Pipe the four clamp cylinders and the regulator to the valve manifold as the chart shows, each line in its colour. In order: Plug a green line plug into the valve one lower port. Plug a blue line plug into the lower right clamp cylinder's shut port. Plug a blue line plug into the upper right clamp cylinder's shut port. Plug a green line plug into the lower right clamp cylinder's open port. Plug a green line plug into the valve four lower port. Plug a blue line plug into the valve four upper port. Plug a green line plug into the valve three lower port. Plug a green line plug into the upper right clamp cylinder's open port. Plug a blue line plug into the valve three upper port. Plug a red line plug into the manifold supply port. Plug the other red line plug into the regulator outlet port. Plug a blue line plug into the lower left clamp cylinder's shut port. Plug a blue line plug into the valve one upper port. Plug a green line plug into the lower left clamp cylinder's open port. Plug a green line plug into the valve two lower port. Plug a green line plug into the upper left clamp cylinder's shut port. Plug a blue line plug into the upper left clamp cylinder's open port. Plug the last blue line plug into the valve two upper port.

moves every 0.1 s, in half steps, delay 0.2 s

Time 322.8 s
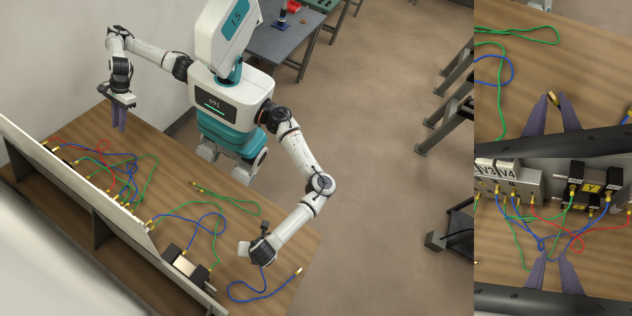C554 R397717430480593471417500556026e386671519 L539759325502595533600500493025e589691357

hold
hold
hold
L500506500506492499500
L500512502516480500500
L500520502526470501500
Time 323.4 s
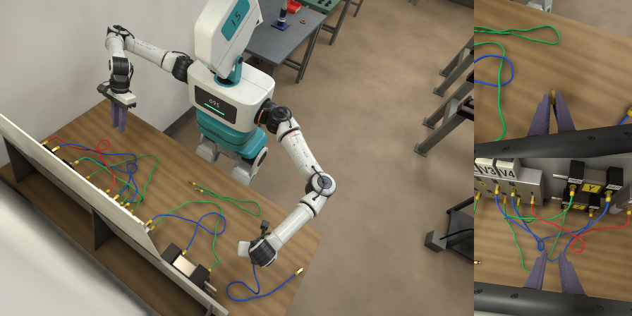C554 R397717430480593471417500556026e386671519 L539760325501594534600500495013e589691357

L498524502530464501500
L496524502532460504500
L494524501529462507500
L496524502521472506500
L498524500512484503500
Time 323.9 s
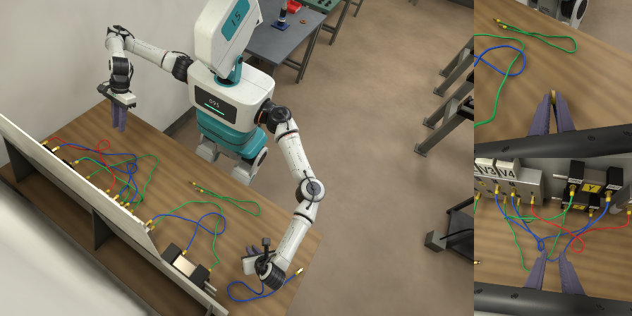C554 R397717430480593471417500556026e386671519 L538765325485582555597500526013e582696355

L500520500506494501500
L500514500502498500537
L500508500
hold
hold
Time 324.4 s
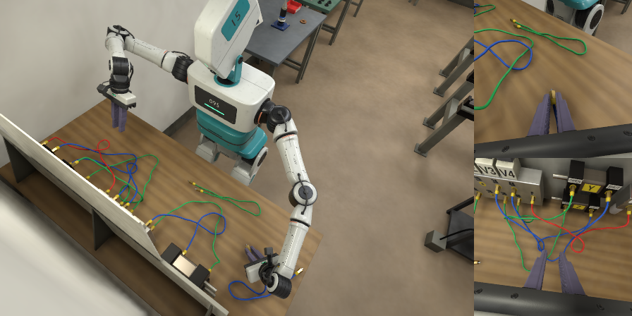C554 R397717430480593471417500556026e386671519 L538770325476576560593500536013e577702354

hold
hold
hold
L500490500
L498478500
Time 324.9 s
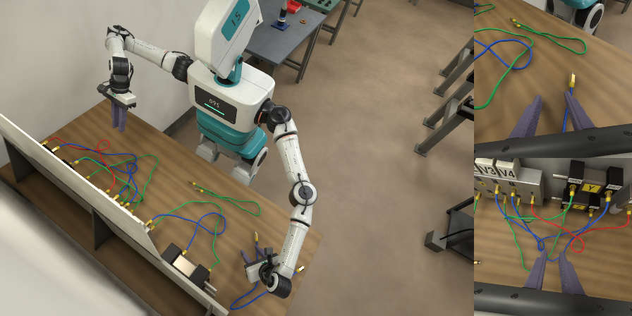C554 R397717430480594471417500556026e386671519 L538770325477577560593500536050e577702354

L498462504496498498500
L495450511492496497500
L492444521485492494500
L489444529479488492500
L486442535475484489500
